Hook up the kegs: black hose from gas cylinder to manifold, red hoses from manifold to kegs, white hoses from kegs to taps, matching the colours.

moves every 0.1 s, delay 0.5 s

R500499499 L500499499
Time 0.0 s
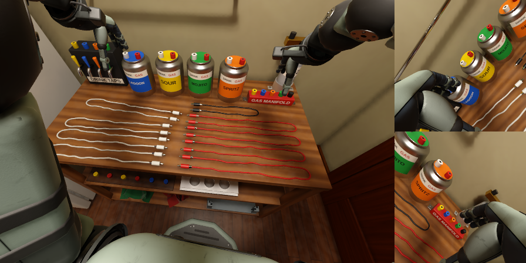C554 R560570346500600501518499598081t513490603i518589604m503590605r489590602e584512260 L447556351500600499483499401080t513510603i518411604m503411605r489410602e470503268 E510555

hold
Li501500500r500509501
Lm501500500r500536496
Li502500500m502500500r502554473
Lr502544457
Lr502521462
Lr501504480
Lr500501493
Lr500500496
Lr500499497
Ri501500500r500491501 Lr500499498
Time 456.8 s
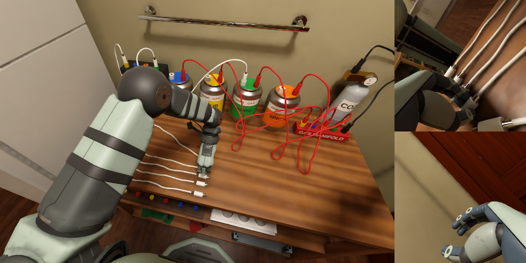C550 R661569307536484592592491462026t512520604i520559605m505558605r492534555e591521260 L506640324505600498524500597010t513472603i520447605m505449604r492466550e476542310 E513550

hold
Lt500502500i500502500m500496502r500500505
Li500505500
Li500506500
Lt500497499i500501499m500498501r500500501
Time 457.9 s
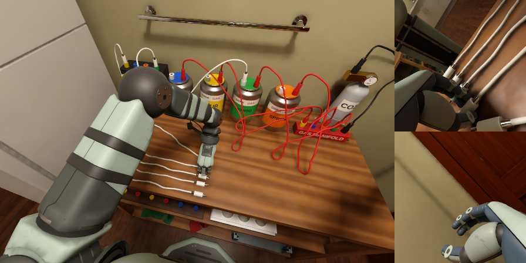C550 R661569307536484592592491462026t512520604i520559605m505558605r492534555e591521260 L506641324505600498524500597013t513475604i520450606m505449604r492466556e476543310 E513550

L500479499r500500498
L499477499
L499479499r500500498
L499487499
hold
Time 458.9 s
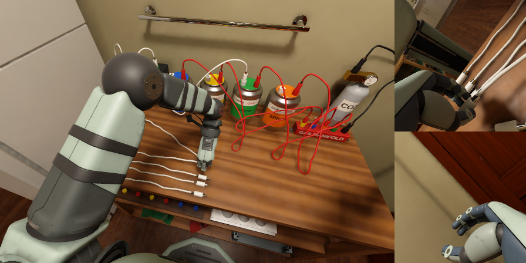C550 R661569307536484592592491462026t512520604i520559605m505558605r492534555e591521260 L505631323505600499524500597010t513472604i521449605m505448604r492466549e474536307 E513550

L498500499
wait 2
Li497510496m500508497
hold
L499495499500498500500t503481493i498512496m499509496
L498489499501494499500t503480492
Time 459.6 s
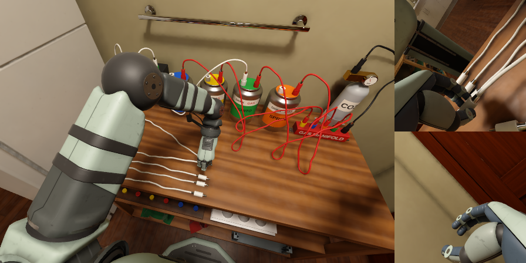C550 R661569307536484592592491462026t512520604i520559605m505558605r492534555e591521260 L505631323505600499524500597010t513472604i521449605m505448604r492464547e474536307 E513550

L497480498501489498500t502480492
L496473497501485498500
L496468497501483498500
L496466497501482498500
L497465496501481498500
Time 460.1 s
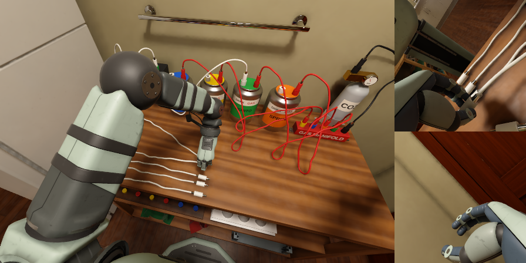C550 R661569307536484592592491462026t512520604i520559605m505558605r492534555e591521260 L505629323505600499522500598010t514472604i520449605m505449604r492464547e473535307 E513550

L497464496501480498500
L496464496501480498500
L496464496501481498500
L496465497501481498500e465493489
L496465497500481497500e466495489
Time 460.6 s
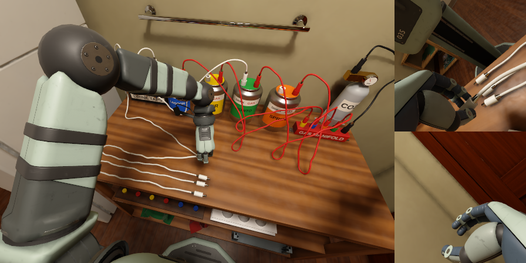C550 R661569307536484592592491462026t512520604i520559605m505558605r492534555e591521260 L504614322508600503493497600010t513472604i520449605m505449604r492464547e459526305 E513550

L496466497500480497500e469495487
L495468498500481497500e473495486
L495470499500481497500e474497487
L493472500499481497500e475499488
L492475501499481497500e475501488
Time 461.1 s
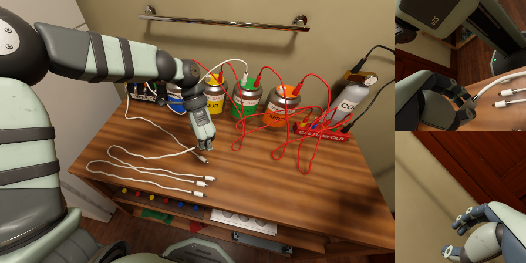C550 R661569307536484592592491462026t512520604i520559605m505558605r492534555e591521260 L503596321509599509459496591010t513472604i520450605m505449604r492464547e441519299 E513550

L491477502499481496500
L491479503498481496500
L490481504497481496500
L489484504497481495500
L488486505497482495500
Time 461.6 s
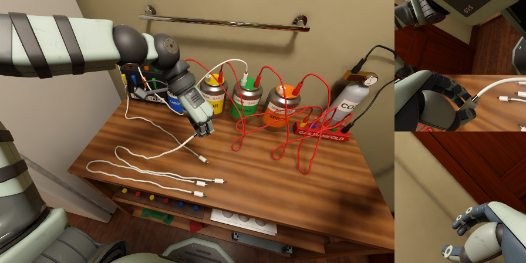C550 R661569307536484592592491462026t512520604i520559605m505558605r492534555e591521260 L501580321511599512430499571010t513472604i520450605m505449604r492464547e426516291 E513550

L487487506497482494500
L487489507496482494500
L486492508496482494500e480513494
L486494509496482494500e478519498
L485495509495483493500e477524501
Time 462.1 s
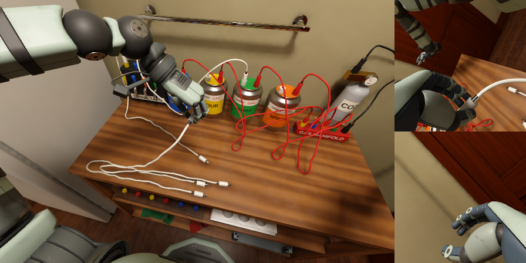C550 R661568307536484592592491462026t512520604i520559605m505558605r492534555e591521260 L496570324514598512410508543010t513472604i520450605m505449604r492464547e413518285 E513550

L484497510495483493500e478526502
L483498511495483493500e479527502
L483499511495483492500e480528502
L484500511495483492500e482528501
L483500511495482492500e484528500
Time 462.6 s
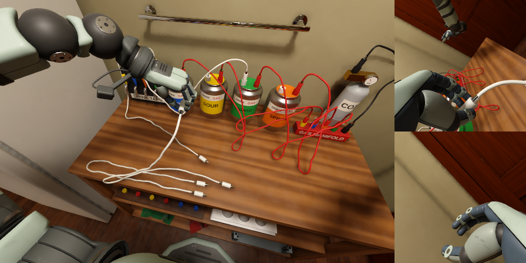C550 R661568307536484592592491462026t512520604i520559605m505558605r492534555e591521261 L489566328521597511403520511010t513472604i520450605m505449604r492464547e402524281 E513550

L483500511495483492500e486526498
L483499512495484491500
L483500513495484491500
L482500513495483491500
L482500513495484490500
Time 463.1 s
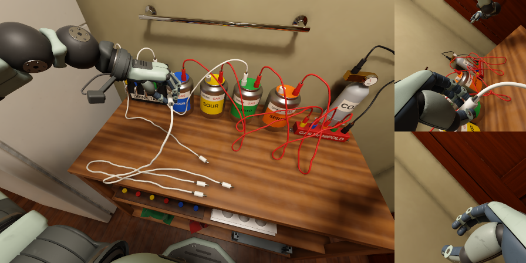C550 R661568307536484592592491462026t512520604i520559605m505558605r492534555e592521260 L481566335531595510408533478010t513472604i520450605m505449604r492464547e391539281 E513550

L483500514496484490500
L482500515496484489500
L482500515495484489500
L482500515495485489500
L482500516496485488500
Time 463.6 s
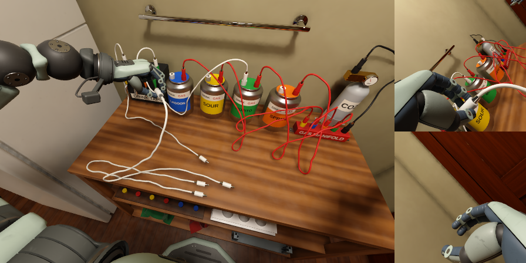C550 R661568307536484592592491462026t512520604i520559605m505558605r492534555e591521260 L473566342542590513425543449010t513472604i520450605m505449604r492464547e385551279 E513550

L482500517496485488500
L482500517496485488500
L482500517497486487500
L481500517497486487500
L481501518497486487500
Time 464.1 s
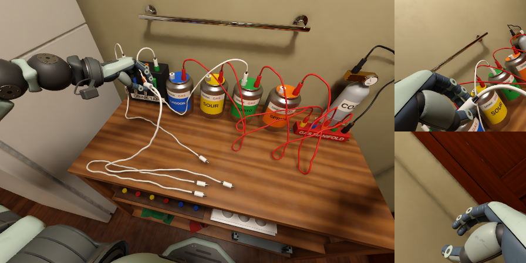C550 R661568307536484592592491462026t512520604i520559605m505558605r492534555e591521260 L464566350555581520452550428010t512472604i520450605m505449604r492464547e381560275 E513550

L482501519497486487500
L482500519498486486500t504480491i497512495m500509495
L482500519498487486500
L482501519498487486500
L482500519498486486500
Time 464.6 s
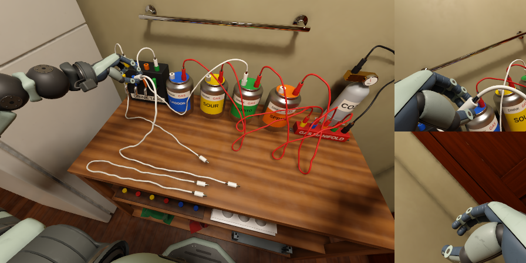C550 R661568307536484592592491462026t512520604i520559605m505558605r492534555e592521260 L455566360565569531485552416010t512472604i520450605m505449604r492464547e379567272 E513550

L482500519498486486500t504479492i499511496m500508497
L483500519498487486500
L483501519498487485500
L483502520498487486500
L483502520498487486500
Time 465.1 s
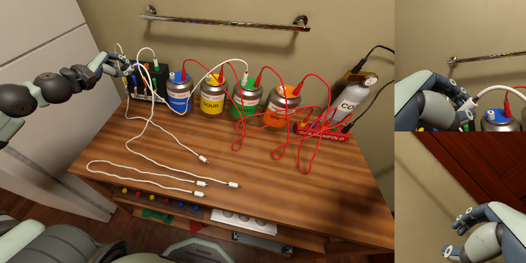C550 R661568307536484592592491462026t512520604i520559605m505558605r492534555e592521260 L445566372572553545519547414010t513473604i519450605m505450603r492464547e378570271 E513550

L484502520499487486500
L484502520499486486500
L483503521499486485500
L487502517500490488500
L494501508500495494500
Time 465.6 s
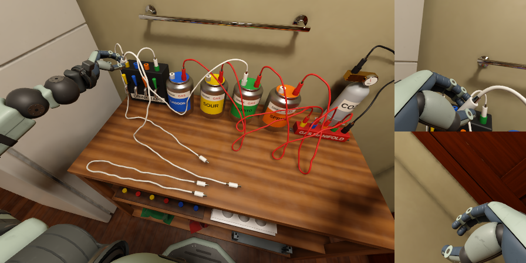C550 R661568307536484592592491462026t512520604i520559605m505558605r492534555e592521260 L436566383571537560550535421010t513472604i520450605m506449604r492464547e379569273 E513550

hold
hold
hold
L500499499
L498501503500498498500
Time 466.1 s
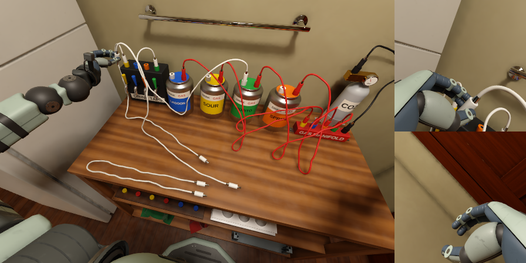C550 R661568307536484592592491462026t512520604i520559605m505558605r492534555e591521260 L428568394563522574572519433010t513472604i520450605m506449604r492464547e382563279 E513550

L492504513501493493500
L487507522501489488500
L485511527502488485500e516493526
L487515527503489486500
L491522524503490489500
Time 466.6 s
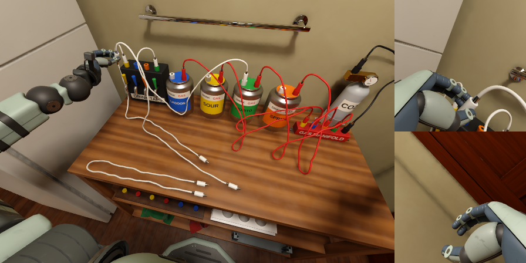C550 R661568307536484592592491462026t512520604i520559605m505558605r492534555e592521260 L428567394563522575572519433010t513472604i520450605m506449604r492464547e382563279 E513550

L496524519502493493500
L500524511501497496500
L502518505
L501509501
hold
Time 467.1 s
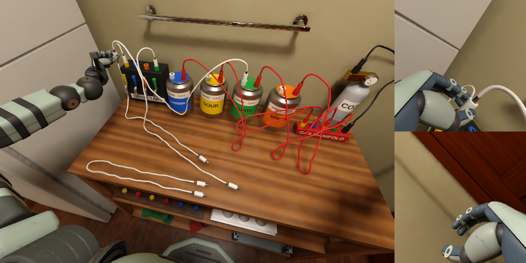C550 R661568307536484592592491462026t512520604i520559605m505558605r492534555e592521260 L421573407551507586586504448010t513472604i520450605m506449604r492464547e388560289 E513550

hold
hold
hold
hold
L501498498
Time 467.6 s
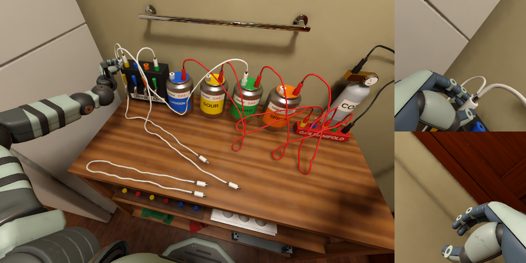C550 R661568307536484592592491462026t512520604i520559605m505558605r492534555e591521260 L421583412548504588588500452010t513472604i520450605m506449604r492464547e394561296 E513550

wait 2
Lt505480492m499509495
hold
L501496501499500500500
L503490506498499499500
L507485514497499498500
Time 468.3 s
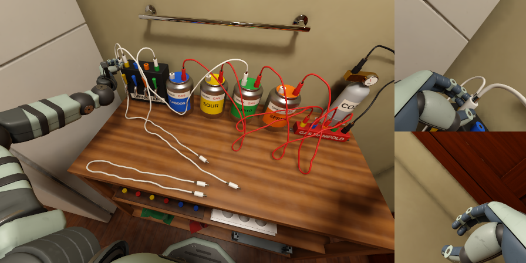C550 R661568307536484592592491462026t512520604i520559605m505558605r492534555e591521260 L421583412548504588588500452010t513472604i520450605m506449604r492464547e394561296 E513550

L512484522497500498500
L515489528497500499500
L516496529
L515503526
L510511516
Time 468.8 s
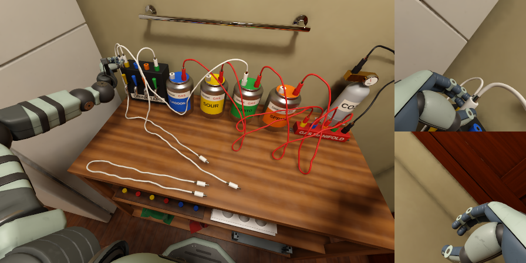C550 R661568307536484592592491462026t512520604i520559605m505558605r492534555e592521260 L422581413547505588588499453010t514472604i520450605m506450603r492464547e395560297 E513550

L504515506
L500513500
L500508499
L500504499
hold
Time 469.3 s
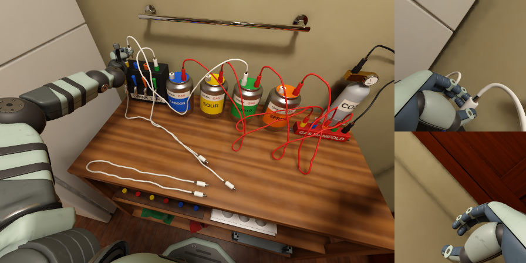C550 R661568307536484592592491462026t512520604i520559605m505558605r492534555e591521260 L429578428547507588588495453010t514472604i520450605m506450603r492464547e407558308 E513550

hold
hold
L500500498501501502500t503479492m499508497
L500501498501501504500
L499503498
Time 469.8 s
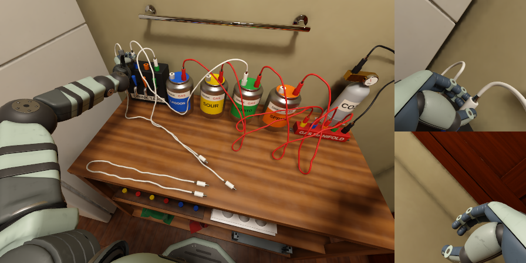C550 R661568307536484592592491462026t512520604i520559605m505558605r492534555e591521260 L430584429547507588588495453010t514472604i520450605m506450603r492464547e410560310 E513550

L500502498
L500503498
L500504499
hold
hold
L500501499
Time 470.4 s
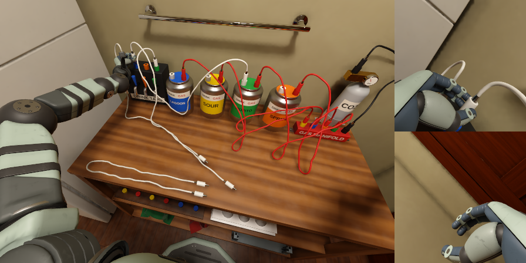C550 R661568307536484592592491462026t512520604i520559605m505558605r492534555e591521260 L429585429548508588588499452010t514472604i520450605m506449604r492464547e410561310 E513550

hold
Lt501479492m499508496
L500502498501500501500
L500504498502500502500
L500505498
L500506499
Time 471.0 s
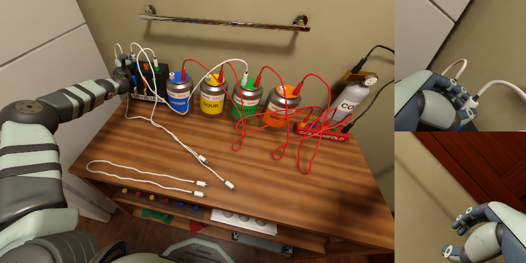C550 R661568307536484592592491462026t512520604i520559605m505558605r492534555e591521260 L429586429548508588588499452010t515472604i520450605m506450604r492464547e410561311 E513550

L500506499
L500507500
hold
hold
hold
Lt500480492
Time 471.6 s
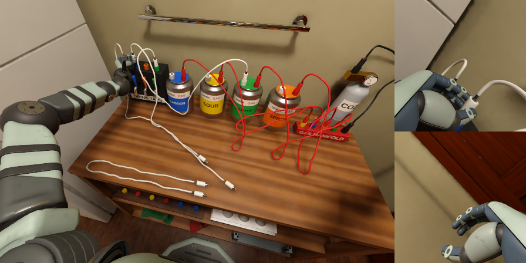C550 R661568307536484592592491462026t512520604i520559605m505558605r492534555e591521261 L429586429547506588588501452010t514472604i520449605m505450604r492464547e410562311 E513550

L499502499
L500500499
L500498499t500489497i499506498m500504498
Lt501500500i501500500m500501500
Lt501500500i500499500m500499500
Lt501500500
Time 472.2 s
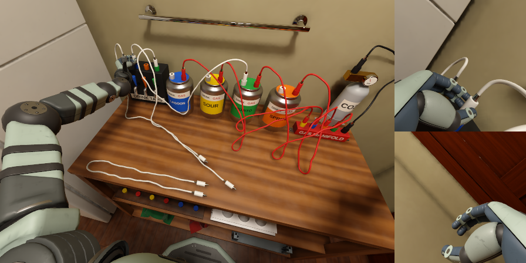C550 R661568307536484592592491462026t512520604i520559605m505558605r492534555e591521261 L429587429547506588588501452010t514472604i520449606m505450604r492464547e411563311 E513550

Lt500500499i499499500m500499500
Lt500501500i500499500m500499500
Lt500505500i500495500m500495500
Lt499505500i500495500m500494501r500501504
L500499498r500501505
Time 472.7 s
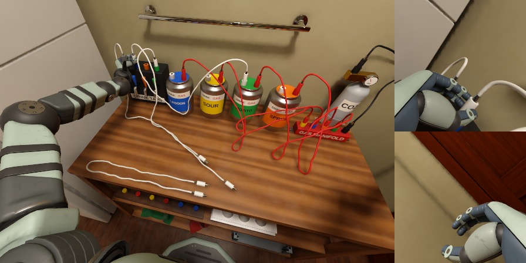C550 R661568307536484592592491462026t512520604i520559605m505558605r492534555e591521260 L430587429548507588588501452013t514474605i520448606m505448604r492464547e411562311 E513550

Lt499501500m500498501r500500505
L500497499r500501505
L501493499r500501504
L501492499
hold
hold
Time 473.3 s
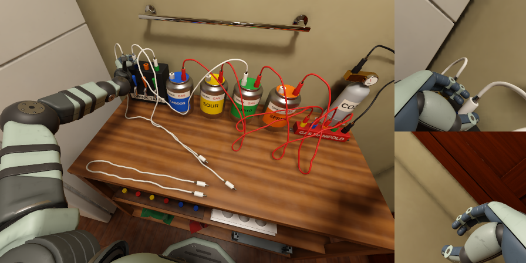C550 R661568307536484592592491462026t512520604i520559605m505558605r492534555e591521260 L430587429547507588588501452024t514479604i520443606m505442605r492465550e410562311 E513550

L500499499
hold
L501496499t499499500i500501500m500501500
L501491498
L501486498
L500484498
L501487499
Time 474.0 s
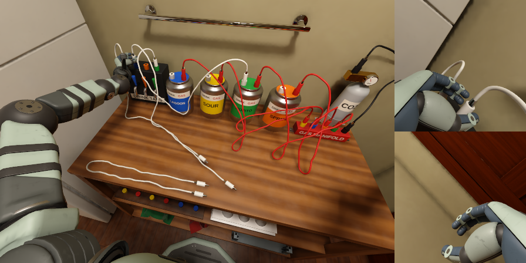C550 R661568307536484592592491462026t512520604i520559605m505558605r492534555e591521260 L430585429547507588588501452024t513479605i520442606m505442605r492466555e410561310 E513550

hold
hold
hold
Lt500497500i500505500m500504500
L500499498t500495500i500507500m500505500
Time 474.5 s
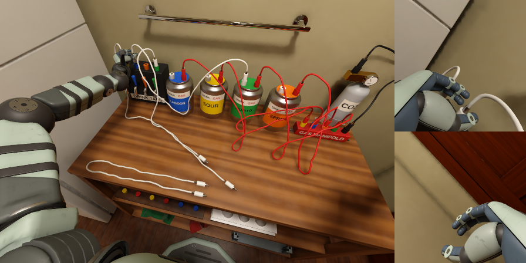C550 R661568307536484592592491462026t512520604i520559605m505558605r492534555e591521260 L430581429547507588588501452022t512478604i520443606m505443605r492466555e410559310 E513550

Li500507500m500505500
Lt500495500i500507499m500505500
Lt500495500i500507499m500505500
Li500506500m500505500
Lt500495500i500505500m500506500
Lt500495500i500506499m500506500
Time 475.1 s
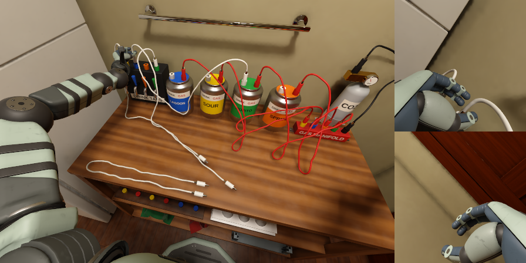C550 R661568307536484592592491462026t512520604i520559605m505558605r492534555e591521260 L430579429547507588588501452016t512476605i520447606m505446605r492466555e410558310 E513550

Lt500494499i499506498m500500499
Lt500496499i499504499m500503499
Lt501487495i497507497m499508496r500500499
Lt501482493i497509496m499511495r500500497
L500502499t501484495i497508497m499509496
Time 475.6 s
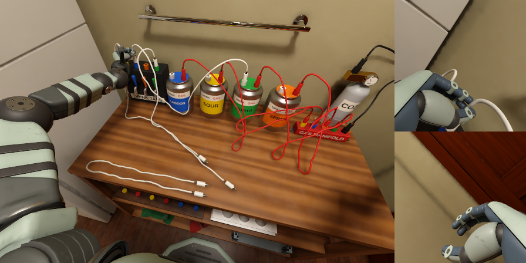C550 R661568307536484592592491462026t512520604i520559605m505558605r492534555e591521260 L430579429547507588588501452004t512471605i520456606m505453606r492466555e410558310 E513550

L500506499
L499510499t501484495r500500498
L499513499t502482493i497510496m499510495r500500498
L499516500t502479492i497511496m499511495r500500498
L500519500t502477491i496512495m499512494r500500498
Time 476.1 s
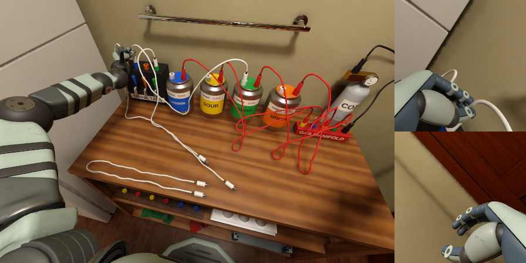C550 R661568307536484592592491462026t512520604i520559605m505558605r492534555e591521260 L430579429547507588588501452002t513470605i521457606m505454606r492466554e410558310 E513550

L499522500t502474489i495513495m499514493r500500498
L499525500t502472487i495514494m499515492r500499498
L499527501t502472487i497516493
L499528501r500499499
L499530501r500499499
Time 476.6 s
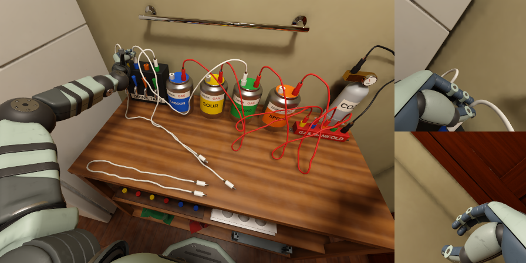C550 R661568307536484592592491462026t512520604i520559605m505558605r492534555e591521261 L430580430547505588588501452002t513470605i521457606m505454606r492466550e410560311 E513550

L501530500
L501531500t499473487
Lm495517491
hold
hold
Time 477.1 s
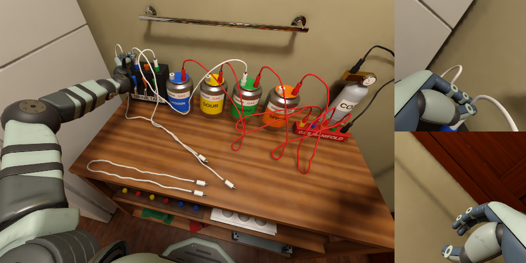C549 R661569308536484592592491462026t512520604i520559605m505558605r492534555e591522262 L429583430547503588588502453001t517469605i520456606m508454607r492465548e411562313 E513550

L500525501
L500519501
L501512501
L501506501
L501500501
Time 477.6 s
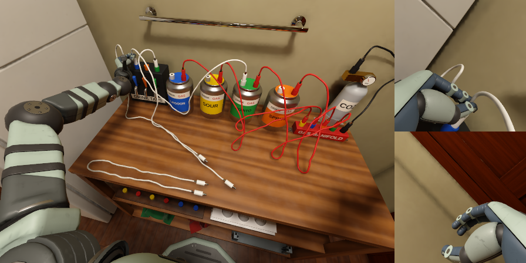C549 R661569308536484592592491462026t512520604i520559605m505558605r492534555e591522263 L429584430547502588588502453001t519467605i520454607m509452608r492464547e411563314 E513550

L501494500
L501491499t497478490i497515494m497513493
L502491499t496492496i500504498m498504496r500501503
L502491498t495508499i501491499m499492498r500502506
Lt494513500i500489499m500487499r500501505
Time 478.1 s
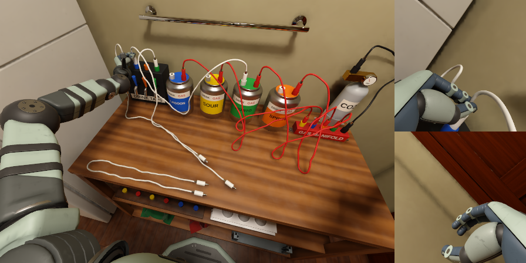C550 R661568308536484592592491462026t512520604i520559605m505558605r492534555e591521262 L430583430547505588588502453000t519466605i520455607m508453607r492464547e411561312 E513550

Lt496514500i500485498m500487499r500501505
Li500491499m499492500
Lt500503500i500496500m499498500
Lr500500501
hold
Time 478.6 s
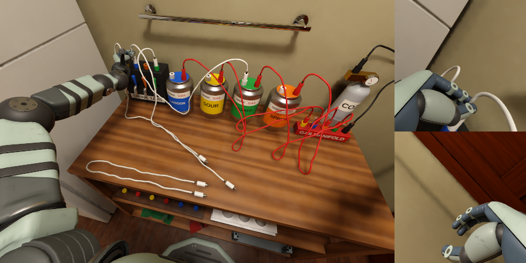C550 R661568307536484592592491462026t512520604i520559605m505558605r492534555e591521260 L430581429547508588588501452001t518468604i520455606m506453606r492465549e410559309 E513550

L500501498
hold
hold
hold
L497499494
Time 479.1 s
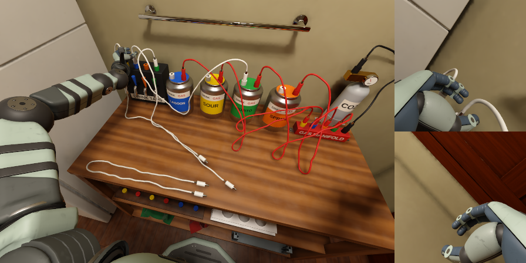C550 R661568307536484592592491462026t512520604i520559605m505558605r492534555e591521260 L430580429547507588588501452027t512481604i520441605m505441605r492466555e410558310 E513550

L494499488
L489500481
L486502476e478503485
L485505472
L484507470
